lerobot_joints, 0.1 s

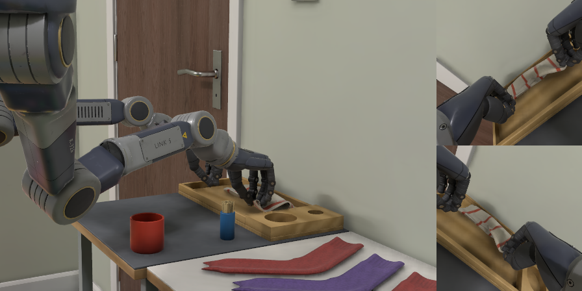R joints -45 43 41 62 -41 -42 20, 679 -10 42, 32 2 -95, 95 -7 32, 0, tips 15 37 123, 22 48 125, 4 48 125, -13 47 122, -28 49 109. L joints 30 54 -64 56 56 -33 -8, 713 156 42, 28 -17 -95, -88 34 -32, 0, tips 14 -39 123, 21 -50 125, 4 -50 125, -13 -50 122, -28 -53 109. Torso joints 519. Base. Camera -304 -987 413, 66 73 -19, 74 -67 1
{"right_j1.pos": -45.3, "right_j2.pos": 43.4, "right_j3.pos": 41.2, "right_j4.pos": 62.0, "right_j5.pos": -40.8, "right_j6.pos": -42.2, "right_j7.pos": 19.8, "right_grip.pos": 0, "right_thumb_x.pos": 14.8, "right_thumb_y.pos": 36.9, "right_thumb_z.pos": 123.1, "right_index_x.pos": 21.8, "right_index_y.pos": 47.8, "right_index_z.pos": 124.8, "right_middle_x.pos": 4.3, "right_middle_y.pos": 48.2, "right_middle_z.pos": 124.6, "right_ring_x.pos": -12.5, "right_ring_y.pos": 47.4, "right_ring_z.pos": 121.8, "right_little_x.pos": -27.6, "right_little_y.pos": 49.0, "right_little_z.pos": 109.5, "left_j1.pos": 30.4, "left_j2.pos": 54.4, "left_j3.pos": -63.7, "left_j4.pos": 56.1, "left_j5.pos": 56.5, "left_j6.pos": -33.2, "left_j7.pos": -8.3, "left_grip.pos": 0, "left_thumb_x.pos": 14.2, "left_thumb_y.pos": -39.0, "left_thumb_z.pos": 122.8, "left_index_x.pos": 20.9, "left_index_y.pos": -49.6, "left_index_z.pos": 125.3, "left_middle_x.pos": 3.8, "left_middle_y.pos": -50.3, "left_middle_z.pos": 124.8, "left_ring_x.pos": -12.5, "left_ring_y.pos": -50.4, "left_ring_z.pos": 122.1, "left_little_x.pos": -27.8, "left_little_y.pos": -53.1, "left_little_z.pos": 109.3, "t1.pos": 519.1, "forward.pos": 0.0, "left.pos": 0.0, "turn_left.pos": 0.0}

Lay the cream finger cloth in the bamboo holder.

{"right_j1.pos": -46.3, "right_j2.pos": 42.3, "right_j3.pos": 41.7, "right_j4.pos": 62.6, "right_j5.pos": -39.6, "right_j6.pos": -44.2, "right_j7.pos": 19.9, "right_grip.pos": 0, "right_thumb_x.pos": 16.9, "right_thumb_y.pos": 50.1, "right_thumb_z.pos": 118.7, "right_index_x.pos": 19.9, "right_index_y.pos": 38.0, "right_index_z.pos": 120.5, "right_middle_x.pos": 3.9, "right_middle_y.pos": 45.3, "right_middle_z.pos": 123.5, "right_ring_x.pos": -12.5, "right_ring_y.pos": 47.3, "right_ring_z.pos": 121.9, "right_little_x.pos": -27.9, "right_little_y.pos": 48.4, "right_little_z.pos": 108.7, "left_j1.pos": 31.7, "left_j2.pos": 53.2, "left_j3.pos": -64.3, "left_j4.pos": 57.2, "left_j5.pos": 55.7, "left_j6.pos": -35.4, "left_j7.pos": -7.7, "left_grip.pos": 0, "left_thumb_x.pos": 16.2, "left_thumb_y.pos": -48.0, "left_thumb_z.pos": 120.8, "left_index_x.pos": 19.9, "left_index_y.pos": -43.6, "left_index_z.pos": 123.3, "left_middle_x.pos": 3.8, "left_middle_y.pos": -48.3, "left_middle_z.pos": 123.8, "left_ring_x.pos": -12.5, "left_ring_y.pos": -50.5, "left_ring_z.pos": 122.1, "left_little_x.pos": -27.1, "left_little_y.pos": -53.4, "left_little_z.pos": 109.3, "t1.pos": 519.2, "forward.pos": 0.0, "left.pos": 0.0, "turn_left.pos": 0.0}
